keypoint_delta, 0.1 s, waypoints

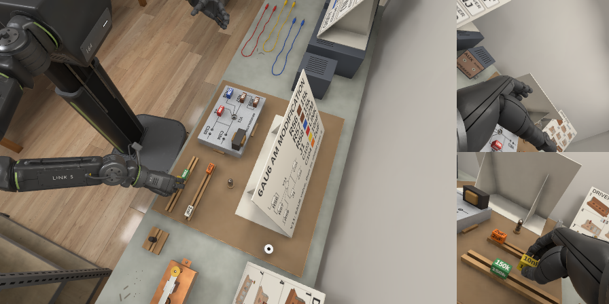R -181 735 234, 26 94 22, 91 -16 -39, 12, tips 13 27 105, 20 52 106, 5 51 105, -8 33 51, -17 33 46. L -68 493 680, -6 -12 -99, -98 -18 8, 81, tips 13 10 103, 18 -89 104, 3 -89 105, -11 -90 102, -24 -88 86. Base. Camera 820, -2 91 41, 100 2 0

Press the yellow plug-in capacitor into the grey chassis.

R546480592510497495489501504t501513496i499494498m500494497r500500498l500500499 L500500501 B500500500
